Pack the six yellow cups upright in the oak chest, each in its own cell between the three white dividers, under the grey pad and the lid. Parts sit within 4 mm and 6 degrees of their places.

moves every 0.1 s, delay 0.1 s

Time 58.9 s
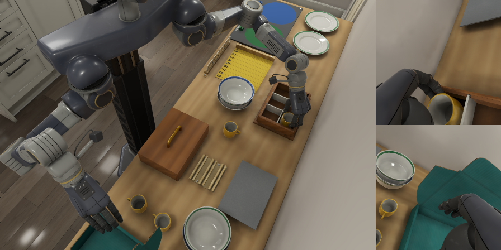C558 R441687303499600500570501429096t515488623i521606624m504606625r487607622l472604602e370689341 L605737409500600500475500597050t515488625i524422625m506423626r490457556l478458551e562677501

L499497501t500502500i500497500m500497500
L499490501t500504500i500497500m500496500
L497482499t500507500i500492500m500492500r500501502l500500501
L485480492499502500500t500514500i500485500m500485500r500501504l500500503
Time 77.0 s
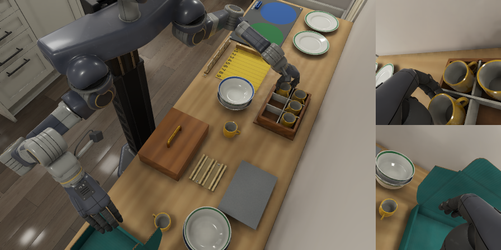C558 R442687303499600500570501429096t515488623i521606624m504606625r487607622l472604602e370689341 L609736451501600500404501474049t514487624i523423625m506423625r490457556l478458551e547692515

hold
Lt501487499i499507499m500506498
hold
Lt501488499i499506499m500505499
Lt501495500i500502500m500502500
Lt500501500i500499500m500499500
L499499501t500502500i500498500m500498500
L499498501t500503500i500497500m500497500
L500491501t500504500i500496500m500496500
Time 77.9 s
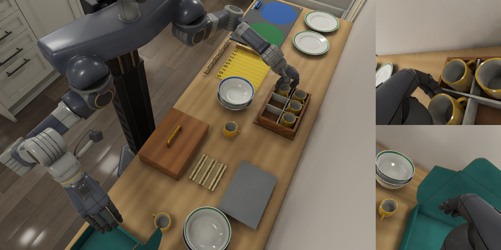C558 R442687303499600500570501429096t515488623i521606624m504606625r487607622l472604602e370689341 L608737451500600500404501474054t514489624i524421625m506421625r490457556l478458551e547692515

L499483500500501500500t500509500i500490500m500489500r500502503l501502502
L493476496500507500500t500512500i500485500m500485500r500501503l500501503
L485471490500514500500m500488500r500502506l501502505e499485508
L476474483500523500500t501504500l500501503e495486510
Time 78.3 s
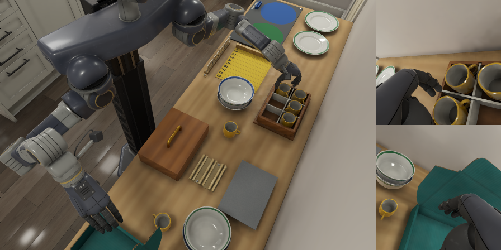C558 R442687303499600500570501429096t515488623i521606624m504606625r487607622l472604602e370689341 L608731450500600500402501478073t514498624i524410626m506410625r490458559l478459553e547690515

L468481476500530500500r500500503e491491511
L465488473499534500500r500500502l500500502e489495510
L464492473499535500500r500500502e489498509
L464495474500535500500r500500502e492499506
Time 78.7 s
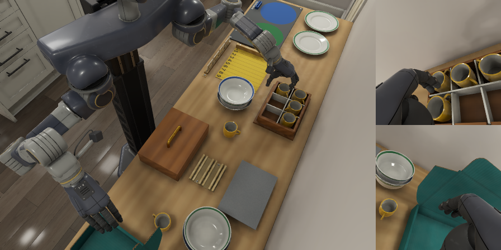C558 R441687303499600500570501429096t515488623i521606624m504606625r487607622l472604602e370689341 L595722441501600500402501520083t515502624i524404625m506404625r490459563l478461557e544685520

L465497473500536500500r500500502l501500501e496498503
L465498473500536501500l501500501
L464499473500535501500
L464500473499535501500l500500501
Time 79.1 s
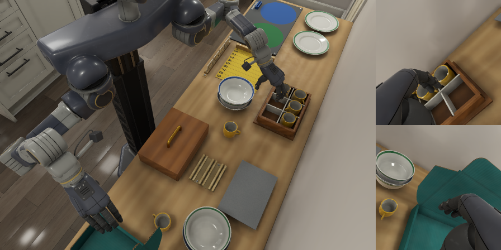C558 R441687303499600500570501429096t515488623i521606624m504606625r487607622l472604602e370689341 L578720427501600500430500572083t515502624i524404625m506404625r490459566l479461559e543685521

L464501473499535501500e511501491
L465501473500535500500e517501486
L465502474500535500500e520502481
L465504473500535500500e523504477
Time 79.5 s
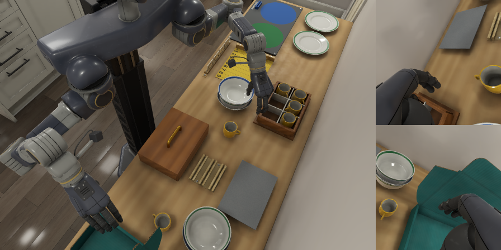C558 R441687303499600500570501429096t515488623i521606624m504606625r487607622l472604602e370689341 L564721416501600500470500595083t515502624i524404625m506404625r490459566l478461560e547685517

L465507473500535500500e525505471
L467510475500533501500e524506468
L469513478500530501500
L477516484499522500500
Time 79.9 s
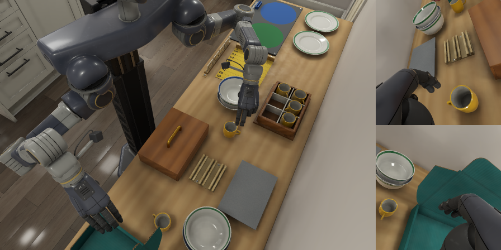C558 R442687302499600500570501429096t515488623i521606624m504606625r487607622l472604602e370689341 L549724404500600500522500598083t515502624i524404625m506404625r490459566l478461560e558687505

L486517491499513500500
L494511497500506500500
L498504500500502500500
hold
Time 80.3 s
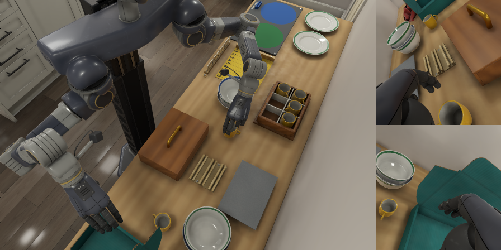C558 R441687302499600500570501429096t515488623i521606624m504606625r487607622l472604602e370689341 L542730399500600500544500590083t515502624i524404625m506404625r490459566l478461560e561691497

hold
hold
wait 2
L501500502
hold
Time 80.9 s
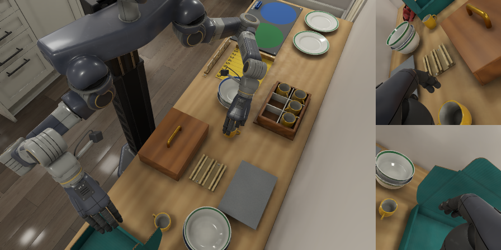C558 R441687302499600500570501429096t515488623i521606624m504606625r487607622l472604602e370689341 L542730399500600500544500590083t515502624i524404625m506404625r490459566l478461560e561691497

hold
hold
L500505501t500493500i500506500m500507500
L500511501t500488500i500512500m500512500
L500516502t500488500i500512500m500512500
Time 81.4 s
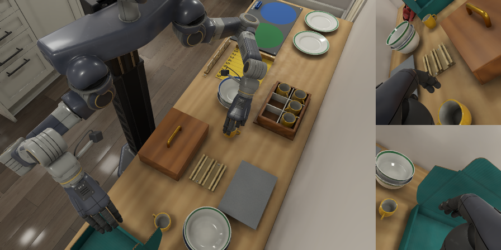C558 R441687302499600500570501429096t515488623i521606624m504606625r487607622l472604602e370689341 L543731399500600500544500590080t515501624i524406625m506406625r490459566l478461560e561691498

L500518501t500488500i500511500m500512500e496507502
L500516501t500495500i500502500m500502500e497505501
L499511501t501481498i499509499m500509498r500500498l501500498
L499506501t502466492i499516498m500516496r500500497
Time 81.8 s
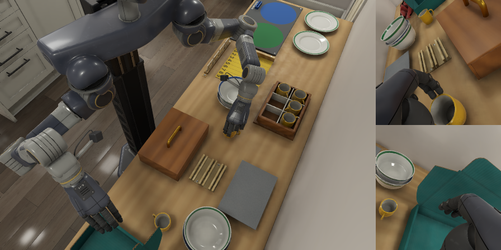C558 R441687302499600500570501429096t515488623i521606624m504606625r487607622l472604602e370689341 L543739399500600500544500590053t515487624i524419626m506420625r490459566l478461560e559694498

Lt504457485i498522495m499521493r500500497l501500497
Lt503461487i498519496m500519494r500500497
Lt503464489i498520496m500520495r500500497l501500498
Lt502470493i499516498m500516497r500500497l500500498
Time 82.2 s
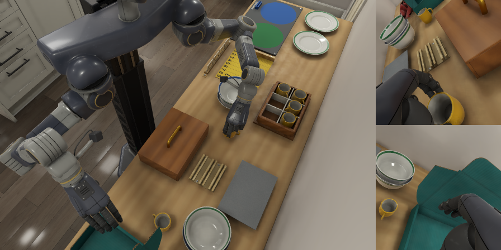C558 R441687303499600500570501429096t515488623i521606624m504606625r487607622l472604602e370689341 L543740399500600500544500590047t515483624i524421625m505421625r490459563l479461556e559695498

Lt501478496i499512499m500512498r500500497l500500498
Lt501484497i499508499m501509498l500499498
Lt500488498i499506499m501507499r500499497l500499498
Lt500491499i499504499m501505499l500499498
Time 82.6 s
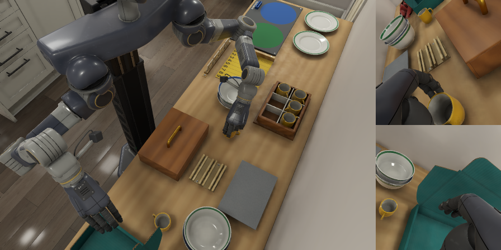C558 R441687302499600500570501429096t515488623i521606624m504606625r487607622l472604602e370689341 L543740399500600500544500590049t515485624i524422625m506421625r490459559l478460553e559695498

Lt500492500m500504500r500499498
L500500502t501487499i499506500m500506499r500499499l500499499
L500492502t501480497i499509499m500509498
L501482502t501477496i499511499m500511498r500499499
L505468504500498500500
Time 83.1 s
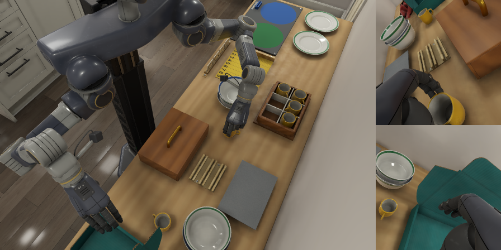C558 R442687302499600500570501429096t515488623i521606624m504606625r487607622l472604602e370689341 L543736399500600500544500590049t515485624i524422625m506421625r490458557l478458551e559694498

L511457508500495500500t501480497i499510499e505478507
L524455516500491500500t502481497i499509499m500510498e499477517
L536460524500487500500t502483497i498508499m500509498e492480523
L545472530500483500500t501485498i498507499m500508498e485486527
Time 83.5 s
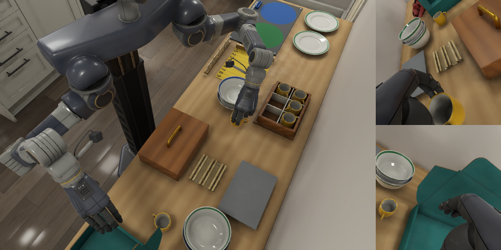C558 R441687302499600500570501429096t515488623i521606624m504606625r487607622l472604602e370689341 L553718406500600500532500595049t516485624i524422625m506421625r490457556l478458551e558685505

L551483533500481500500t501486498m500507498e482492525
L553492534500481500500i499506499e482496522
L553498534500481500500i499507499e484498518
L553503534501481500500t501484498m500508499e487501513
